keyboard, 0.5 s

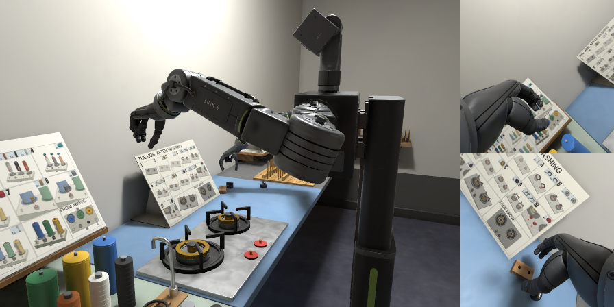R -4 424 1620, 0 100 0, -99 0 16, 51, tips 13 7 105, 19 71 105, 5 71 105, -8 34 56, -18 33 50. L -205 148 829, -29 94 20, 76 35 -55, 22, tips 13 -22 104, 20 -56 105, 5 -56 105, -8 -34 55, -18 -33 50. Base. Camera 555, 0 21 98, 100 0 0

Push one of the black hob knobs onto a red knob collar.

R> d1 f28 w73 e17 L> x1
